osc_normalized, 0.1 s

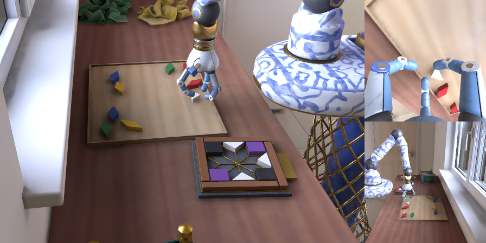R 370 -24 48, 0 2 -100, 50 -87 -2, 37, tips 0 -26 132, 23 13 133, -23 13 132. Base. Camera 640 1050 667, -17 -82 -54, -98 18 3

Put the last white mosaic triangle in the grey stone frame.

[0.011, -0.078, -0.030, 0.004, -0.005, -0.038, 0.49, 0.000, 0.000, 0.000, 0.000, 0.000, 0.000, 0.000, 0.000, 0.000, 0.000, 0.000, 0.000]
